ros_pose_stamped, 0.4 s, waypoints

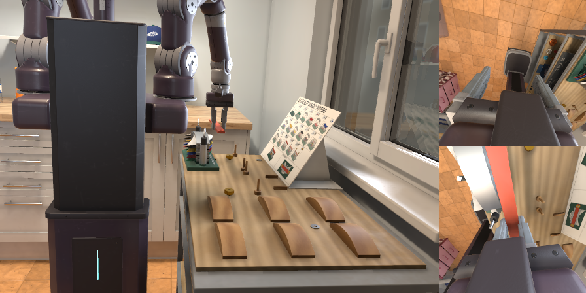R 284 -359 178, 0 -1 -100, 1 -100 1, 25. L 393 130 290, 0 0 -100, 0 -100 0, 94. Base. Camera -1149 -147 455, 96 -15 -24, -14 -99 6
right_pose: {position: {x: 0.2844, y: -0.3588, z: 0.1780}, orientation: {x: 1.000, y: 0.005, z: -0.002, w: 0.007}}
right_gripper: {position: 0.0253}
left_pose: {position: {x: 0.3927, y: 0.1302, z: 0.2895}, orientation: {x: -1.000, y: 0.000, z: 0.001, w: 0.001}}
left_gripper: {position: 0.0940}
base: {forward: 0.0000, left: 0.0000, turn_left: 0.000}

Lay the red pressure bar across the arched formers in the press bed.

right_pose: {position: {x: 0.3232, y: -0.3306, z: 0.1948}, orientation: {x: 1.000, y: 0.010, z: 0.003, w: 0.001}}
right_gripper: {position: 0.0000}
left_pose: {position: {x: 0.3923, y: 0.1299, z: 0.2897}, orientation: {x: -1.000, y: 0.000, z: 0.001, w: 0.000}}
base: {forward: -0.0004, left: -0.0005, turn_left: 0.002}
